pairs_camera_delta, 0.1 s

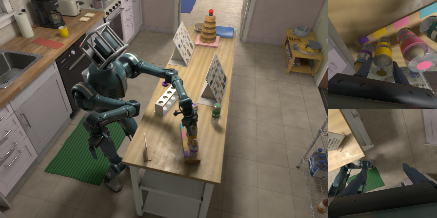R -329 212 1319, 0 75 67, -42 60 -68, 110. L 180 137 1539, 25 82 51, 57 -55 61, 54. Base. Camera 1297, 0 -74 -67

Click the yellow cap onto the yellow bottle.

R: position x=+2 y=+1 z=+0 rotation rx=+0.1 ry=-0.1 rz=+0.1 | L: position x=+1 y=+11 z=+10 rotation rx=+0.4 ry=-0.4 rz=+0.4 grip=-10 | base forward=+0 left=+0 turn_left=+0.0
